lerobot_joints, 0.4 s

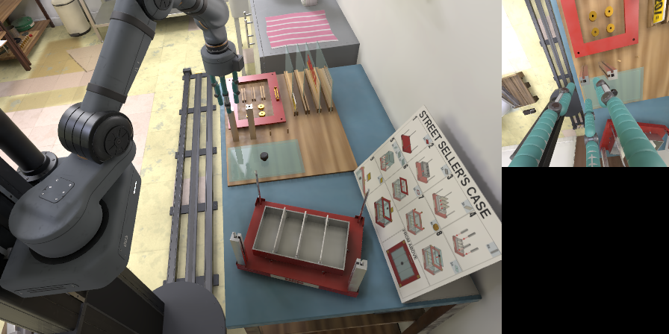R joints -61 4 48 85 -15 55 103, 368 500 193, 0 0 -100, 87 49 -1, 45. Torso joints 880. Base. Camera 441 -338 875, -3 63 -77, 99 -8 -10
{"j1.pos": -61.2, "j2.pos": 4.0, "j3.pos": 48.4, "j4.pos": 84.5, "j5.pos": -14.5, "j6.pos": 55.3, "j7.pos": 103.0, "grip.pos": 35, "t1.pos": 880.0, "forward.pos": 0.0, "left.pos": 0.0, "turn_left.pos": 0.0}

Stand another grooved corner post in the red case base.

{"j1.pos": -61.4, "j2.pos": 4.2, "j3.pos": 52.5, "j4.pos": 84.9, "j5.pos": -13.0, "j6.pos": 50.0, "j7.pos": 104.4, "grip.pos": 35, "t1.pos": 880.0, "forward.pos": 0.0, "left.pos": 0.2, "turn_left.pos": 0.0}
